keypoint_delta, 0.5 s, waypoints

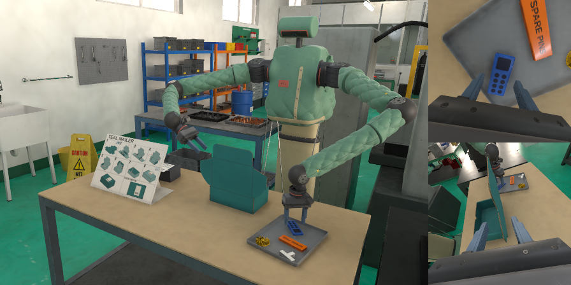R -54 478 1489, 71 56 -43, -54 4 -84, 50. L 354 704 1211, 1 100 0, -99 1 -12, 64. Base. Camera 745, 1 29 96, 100 -2 0

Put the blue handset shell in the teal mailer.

R500500500500500500500500500 L499522500505499500496500500 B500500500
